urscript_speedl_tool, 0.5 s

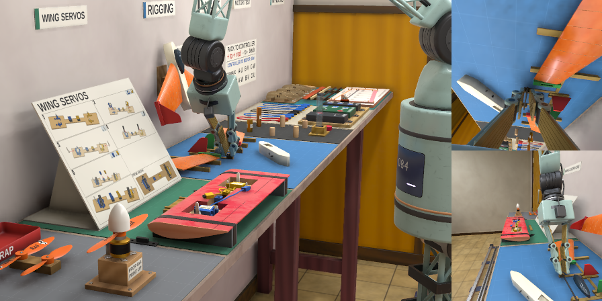R 9 465 1985, 20 84 51, -93 0 36, 14. Base. Camera 504, 0 23 97, 100 0 0

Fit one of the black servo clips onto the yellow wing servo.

speedl(in_tool([-0.005, -0.001, -0.010, 0.00, 0.00, 0.00]), a=5)
rq_move(238)
set_base([0.000, 0.000, 0.000])
